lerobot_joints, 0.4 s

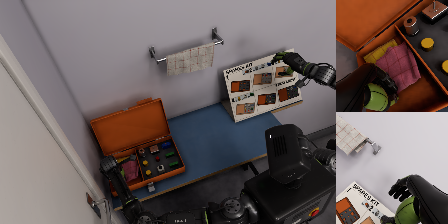R joints 143 80 -97 120 71 -58 43, 461 -312 352, 70 8 -71, 70 9 71, 46, tips 15 16 125, 21 77 125, 4 77 125, -13 78 122, -28 80 109. L joints 79 69 -61 66 83 -84 -10, 497 536 25, -27 1 -96, -96 8 27, 2, tips 15 -38 124, 21 -55 125, 3 -55 125, -12 -56 122, -28 -58 109. Torso joints 230. Base. Camera -305 486 1152, 69 -21 -69, -42 -89 -15
{"right_j1.pos": 143.5, "right_j2.pos": 79.5, "right_j3.pos": -97.2, "right_j4.pos": 120.2, "right_j5.pos": 71.4, "right_j6.pos": -58.3, "right_j7.pos": 42.8, "right_grip.pos": 48, "right_thumb_x.pos": 15.2, "right_thumb_y.pos": 16.2, "right_thumb_z.pos": 124.6, "right_index_x.pos": 21.0, "right_index_y.pos": 77.1, "right_index_z.pos": 125.2, "right_middle_x.pos": 3.7, "right_middle_y.pos": 77.3, "right_middle_z.pos": 125.4, "right_ring_x.pos": -12.9, "right_ring_y.pos": 77.5, "right_ring_z.pos": 121.9, "right_little_x.pos": -27.8, "right_little_y.pos": 79.7, "right_little_z.pos": 109.0, "left_j1.pos": 78.6, "left_j2.pos": 69.0, "left_j3.pos": -61.5, "left_j4.pos": 65.8, "left_j5.pos": 83.0, "left_j6.pos": -83.5, "left_j7.pos": -9.8, "left_grip.pos": 2, "left_thumb_x.pos": 15.2, "left_thumb_y.pos": -38.2, "left_thumb_z.pos": 124.3, "left_index_x.pos": 21.4, "left_index_y.pos": -54.9, "left_index_z.pos": 124.8, "left_middle_x.pos": 3.5, "left_middle_y.pos": -54.7, "left_middle_z.pos": 125.1, "left_ring_x.pos": -12.3, "left_ring_y.pos": -55.9, "left_ring_z.pos": 121.7, "left_little_x.pos": -27.8, "left_little_y.pos": -57.7, "left_little_z.pos": 108.9, "t1.pos": 230.2, "forward.pos": 0.0, "left.pos": 0.0, "turn_left.pos": 0.0}

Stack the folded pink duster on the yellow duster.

{"right_j1.pos": 143.5, "right_j2.pos": 79.5, "right_j3.pos": -97.2, "right_j4.pos": 120.1, "right_j5.pos": 71.4, "right_j6.pos": -58.3, "right_j7.pos": 42.8, "right_grip.pos": 48, "right_thumb_x.pos": 15.3, "right_thumb_y.pos": 16.0, "right_thumb_z.pos": 124.6, "right_index_x.pos": 20.9, "right_index_y.pos": 77.7, "right_index_z.pos": 125.2, "right_middle_x.pos": 3.8, "right_middle_y.pos": 77.3, "right_middle_z.pos": 125.4, "right_ring_x.pos": -12.9, "right_ring_y.pos": 77.5, "right_ring_z.pos": 121.8, "right_little_x.pos": -27.8, "right_little_y.pos": 79.8, "right_little_z.pos": 109.0, "left_j1.pos": 78.9, "left_j2.pos": 68.2, "left_j3.pos": -61.5, "left_j4.pos": 64.4, "left_j5.pos": 82.7, "left_j6.pos": -83.6, "left_j7.pos": -10.4, "left_grip.pos": 4, "left_thumb_x.pos": 15.1, "left_thumb_y.pos": -37.5, "left_thumb_z.pos": 124.4, "left_index_x.pos": 21.7, "left_index_y.pos": -57.5, "left_index_z.pos": 125.4, "left_middle_x.pos": 3.2, "left_middle_y.pos": -56.8, "left_middle_z.pos": 126.1, "left_ring_x.pos": -12.3, "left_ring_y.pos": -56.1, "left_ring_z.pos": 121.7, "left_little_x.pos": -27.7, "left_little_y.pos": -58.5, "left_little_z.pos": 108.9, "t1.pos": 230.2, "forward.pos": 0.0, "left.pos": 0.0, "turn_left.pos": 0.0}
